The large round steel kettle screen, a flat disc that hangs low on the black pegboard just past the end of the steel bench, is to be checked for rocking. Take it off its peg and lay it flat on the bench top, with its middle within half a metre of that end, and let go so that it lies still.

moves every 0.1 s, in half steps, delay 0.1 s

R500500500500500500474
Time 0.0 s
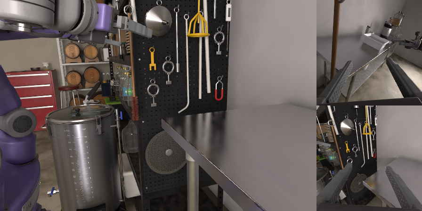C513 R484487375543511589588516455080e377475385 L454484467571519432442461428080e348477427

R503504508
R507512522500502500500
R514524546
R523536569498504501500
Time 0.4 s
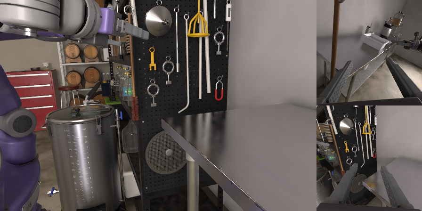C513 R487491382544511589588516454054e375475385 L454484467571520432442461428080e348477427

R527544583498506501500
R528548590498506501500
R530548593498506501500
R530550593498506501500
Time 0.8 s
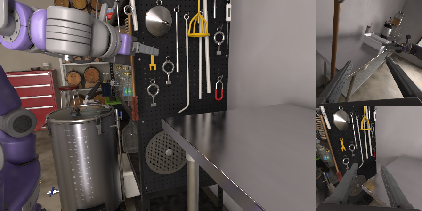C513 R493500400547512587586516451054e367475381 L454484467571520432442462428080e348477427

R530550593498506501500
R530550593500506500500
R530550593500506500500
R530550593498506501500
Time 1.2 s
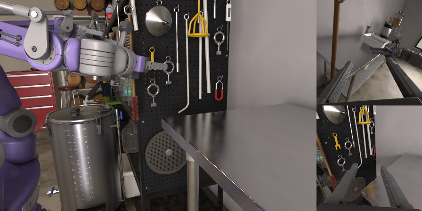C513 R499511420551512585584516448054e368474373 L454484467571520432442462428080e348477427

R530550593497508499500
R530552593497508499500
R528552595497508502500
R528550595497508502500
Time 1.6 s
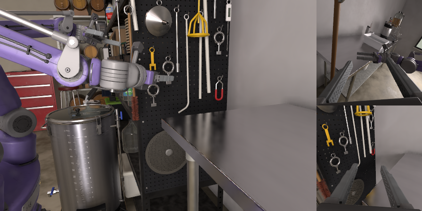C513 R506522441555513582581516443054e379473368 L454484467571520432442462428080e348477427

R528550595498508501500
R528550595498510501500
R525550594497510502500
R525550594497510502500
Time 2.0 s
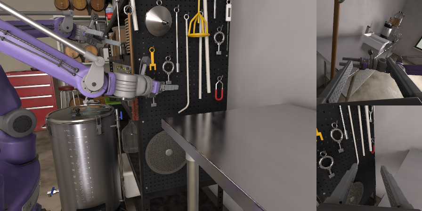C513 R512533462561515578576515437054e394475372 L454484467571520432442462428080e348477427

R526554591496510501500
R526558588497510499500
R525564582498510501500
R522574575498510501500
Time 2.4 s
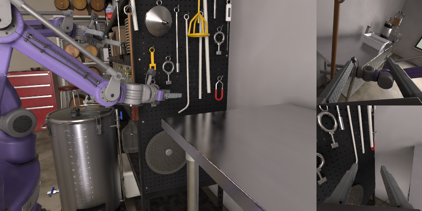C513 R518546482567516573571515431054e410480383 L454484467571520432442462428080e348477427

R521586559497512499500
R518596544500512500500
R514602527500510500500
R510608510499510498500
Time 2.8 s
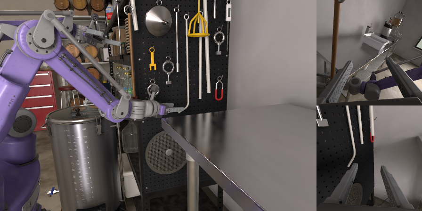C513 R521567492573517566565514425054e423492398 L454484467571520432442461428080e348477427

R501608502497510499500
R492608498498512501500
R481608496497512502500
R470606499497512502500
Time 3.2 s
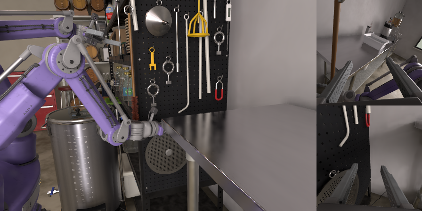C513 R519594492579517559557513419054e431506409 L454484467571520432442462428080e348477427

R456600503495514503500
R444594507491516504500
R430580511488518508500
R418562517488518511500
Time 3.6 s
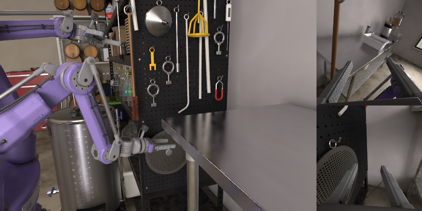C513 R508612493584522549548510413054e431518422 L454484467571520432442461428080e348477427

R410536528486518512500
R411506536483520514500
R419484538483518514500
R434472535486514515500
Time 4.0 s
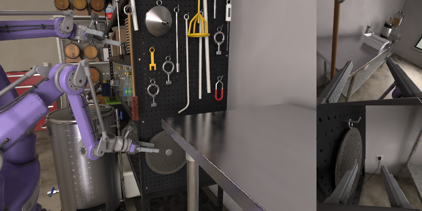C513 R488615501587535534535503406054e419515430 L454484467571519432442461428080e348477427

R455472526489510512500
R474480515493506507500
R488490508
hold
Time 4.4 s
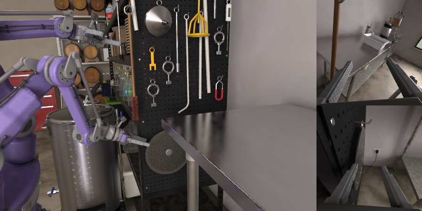C513 R481610505586542527530500405054e414510429 L454484467571519432442461428080e348477427

hold
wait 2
R503500508
R507502517
R515506521
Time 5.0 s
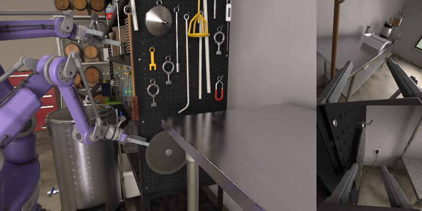C513 R482610506586542527530500405054e414511430 L454484467571520432442462428080e348477427

R525512522
R535518520
R546522517
R552526516
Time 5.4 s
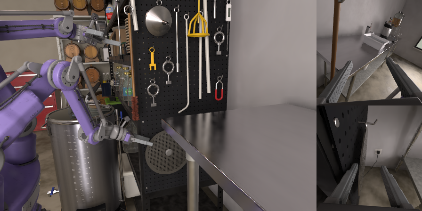C513 R490614511587542527530500405054e417517432 L454484467571520432442461428080e348477427

R555526516
R555526516
R553526514
R545522513
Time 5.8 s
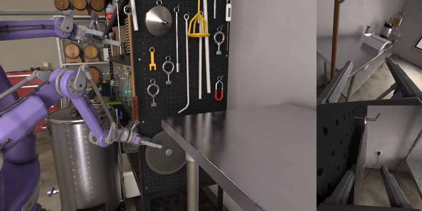C513 R502620514587542527530500405054e422525433 L454484467571520432442461428080e348477427

R537518511
R524512508
R518508505
hold
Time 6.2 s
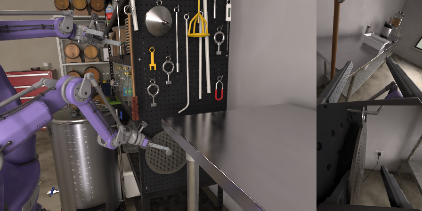C513 R508623516586542527530500405054e424529434 L454484467571520432442461428080e348477427

hold
R500500500500500500460
R500500500500500500460
R500500500500500500460
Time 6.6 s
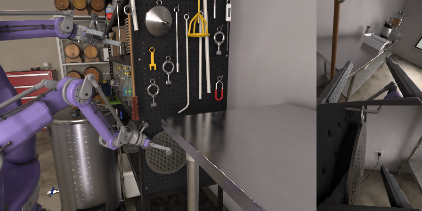C513 R508623516587542527530500405047e424530434 L454484467571520432442461428080e348477427

R500500500500500500460
hold
hold
hold
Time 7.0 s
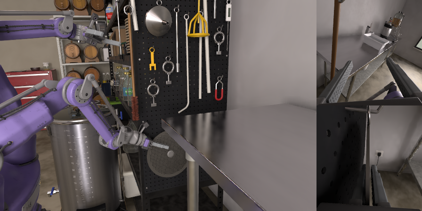C513 R508623516586542527530500405007e424530434 L454484467571520432442461428080e348477427

hold
R499492498
R501486497
R502482492
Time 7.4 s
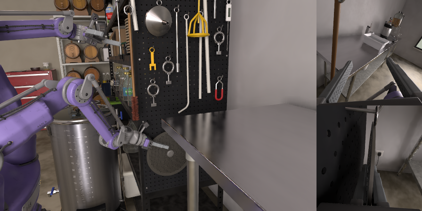C513 R508622516586543527530500405007e424528433 L454484467571520432442461428080e348477427

R503480486
R504480481
R508482476
R512488468
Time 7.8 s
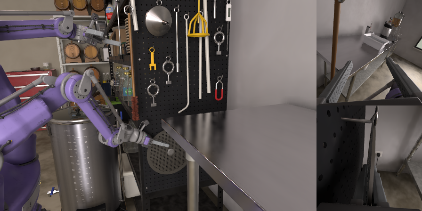C513 R509619513586543527530500405007e425524431 L454484467571519432442461428080e348477427

R517494464
R516496470
R511498480
R505500489
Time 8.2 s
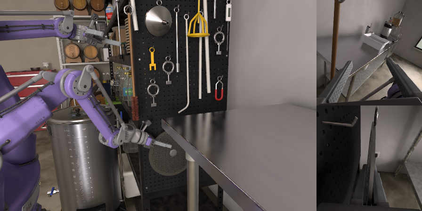C513 R512618506586543527530500405007e427522428 L454484467571520432442461428080e348477427

R502498496
R500498500
hold
hold
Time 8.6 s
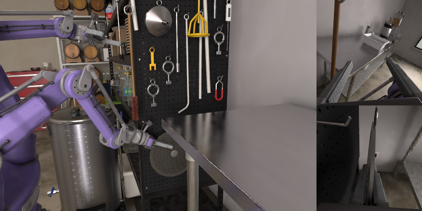C513 R513618505586543527530500405007e427522428 L454484467571520432442461428080e348477427

hold
R504492492502496496500
R511486480502492492500
R522472465501486487500
R533456453503478483500
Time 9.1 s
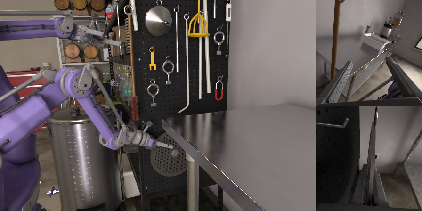C513 R516615501586538533536499407007e429519425 L454484467571519432442461428080e348477427

R538434450502474482500
R541418453499474481500
R535406466496476481500
R528398481494480485500
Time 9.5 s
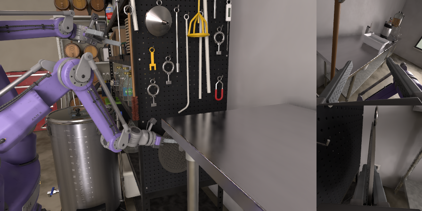C513 R524598492582527550554493416007e432508412 L454484467571519432442461428080e348477427

R519394492493484486500
R514392495493488486500
R508392497492490488500
R503390498492488488500
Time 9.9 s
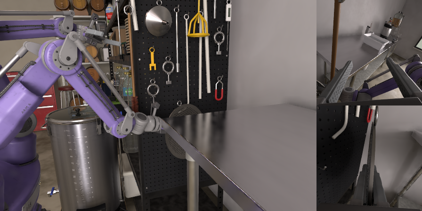C513 R527575491579524557561482423007e425495401 L454484467571519432442461429080e348477427

R501390494493488486500
R502392492493488483500
R499392488495488482500
R496392483495488482500
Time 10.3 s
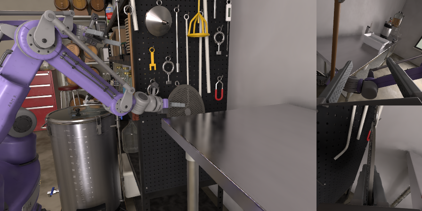C513 R527554490576520562565472429007e416485391 L454484467571519432442461429080e348477427

R491392477493488478500
R487396470492488474500
R476406465491488470500
R467422462489488469500
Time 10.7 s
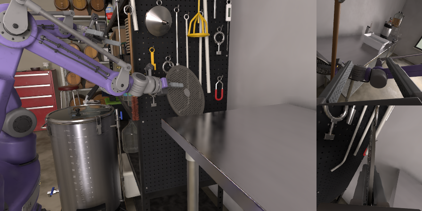C513 R523531486572512568565457438007e406479381 L454484467571519432442461429080e348477427

R464448457486488469500
R465472449483490468500
R471494433482494466500
R480510417480496467500
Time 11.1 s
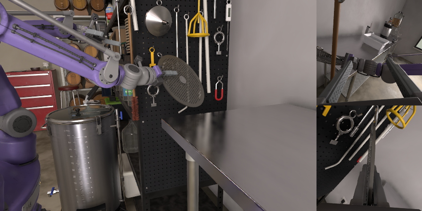C513 R515521476568504573557435450007e397475373 L454484467571519432442461429080e348477427

R486522408480498470500
R491530402481500472500
R496534401482502474500
R496538401481504476500
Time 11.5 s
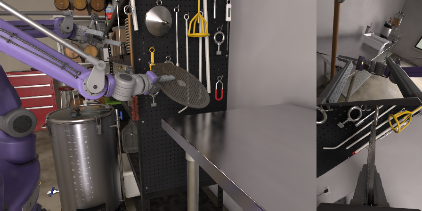C513 R512527455567500574542417462007e391474370 L454484467571519432442461428080e348477427

R496540401480502477500
R497540400479502476500
R500540401479502476500
R501540402479502476500
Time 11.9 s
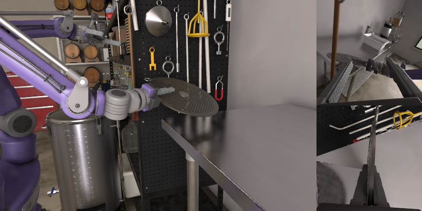C513 R511536433568500573526406476007e391474371 L454484467571520432442461428080e348477427

R501540402479502476500
R502540404480502475500
R504542413483502478500
R504542425483502482500
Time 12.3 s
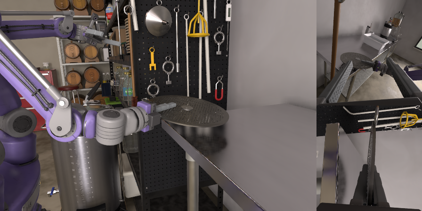C513 R510545412568500573508401492007e400476371 L454484467571520432442461428080e348477427

R503540447488502486500
R503538469493502490500
R503534486
R502530496
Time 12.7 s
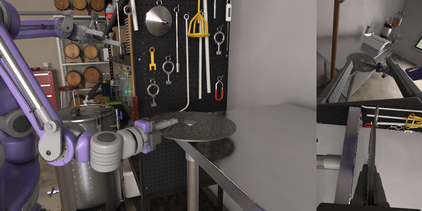C513 R511555401569500572500400500007e411479369 L454484467571520432442461428080e348477427

R500524500
R499520503
R501514502
R500508500500500500521
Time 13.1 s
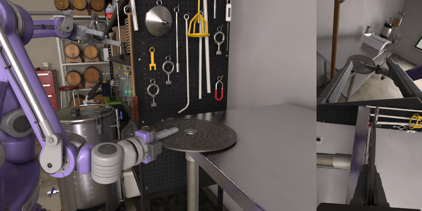C513 R511560402569500572500400500007e416482368 L454484467571520432442461428080e348477427

hold
hold
R500500500500500500500
hold
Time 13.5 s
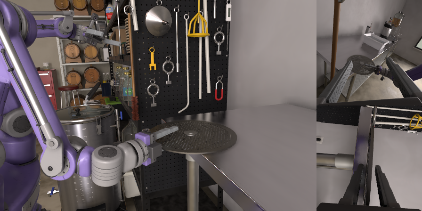C513 R511560402569500572500400500028e417482368 L454484467571520432442461428080e348477427

hold
R483500492
R462500480
R443502469
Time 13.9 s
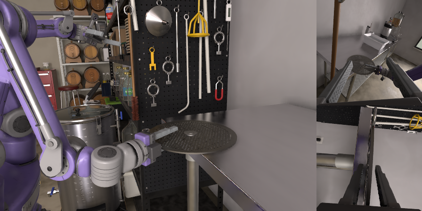C513 R507560400569500572500400500028e416481368 L454484467571520432442461428080e348477427

R431502462
R425502461
R428502465
R445502472
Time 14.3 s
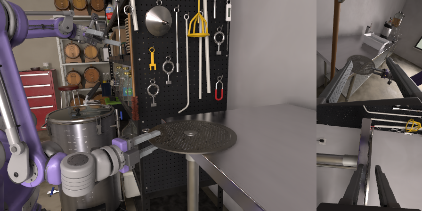C513 R493561392569500572500400500028e412480366 L454484467571519432442461428080e348477427

R463502482
R483500492
R496500498
hold
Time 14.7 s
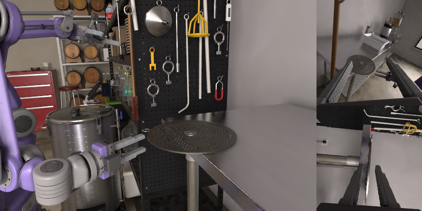C513 R486561389569500572500400500028e411480365 L454484467571520432442461428080e348477427

R500500500500500500472
R500500500
hold
hold
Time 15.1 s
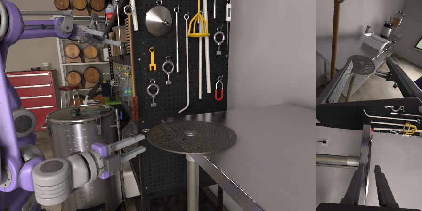C513 R486561389569500572500400500004e412480365 L454484467571520432442461428080e348477427

hold
hold
R503500501
R512500504
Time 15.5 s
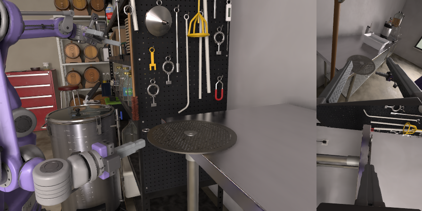C513 R486561389569500572500400500000e412480365 L454484467571520432442461428080e348477427

R524500510
R538500517
R551500521
R560500524
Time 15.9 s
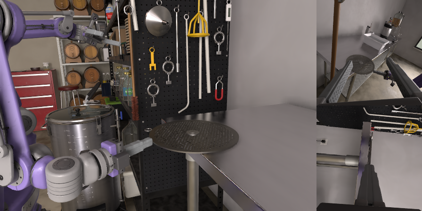C513 R494561392569500572500400500000e413480366 L454484467571519432442462428080e348477427

R563500525
R559500523
R553500522
R545500520
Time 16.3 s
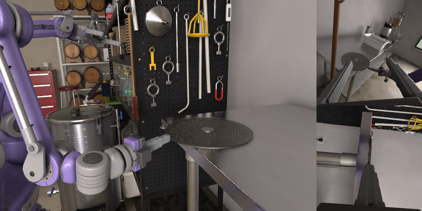C513 R507561397569500572500400500000e417482367 L454484467571520432442462428080e348477427

R536502514
R524502508
R516500506
R508500504
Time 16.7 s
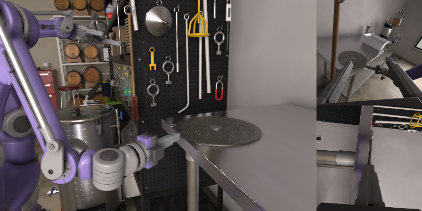C513 R513561400569500572500400500000e419483368 L454484467571520432442462428080e348477427

hold
hold
R485496486
R470486470500500500540
R460466459500500500540
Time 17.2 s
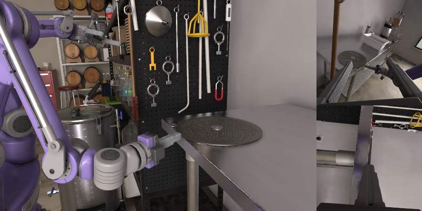C513 R511560397569500572500400500000e416482367 L454484467571520432442461428080e348477427

R458446456500500500540
R462434463500500500540
R474430472500500500540
R484444484500500500534
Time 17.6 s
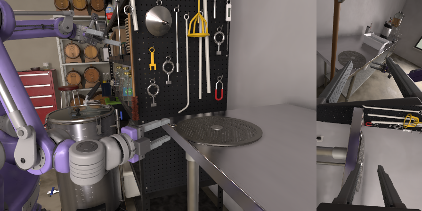C513 R502546388569501572501400501061e397475371 L454484467571519432442461428080e348477427

R492462491
R498480497
hold
hold
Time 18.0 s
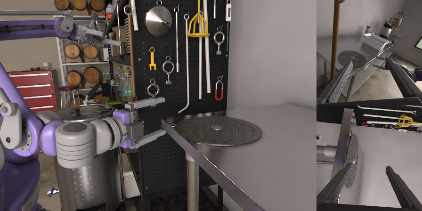C513 R501541387569501572501400501080e391474373 L454484467571519432442461428080e348477427

hold
hold
hold
hold
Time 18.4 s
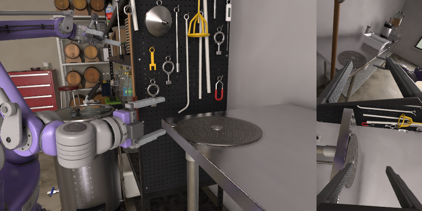C513 R501541387569501572500400500080e391474373 L454484467571520432442461428080e348477427

hold
hold
hold
hold
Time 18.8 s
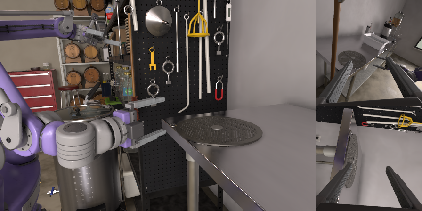C513 R501541387569501572500400500080e391474373 L454484467571520432442461428080e348477427

hold
hold
hold
hold
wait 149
done
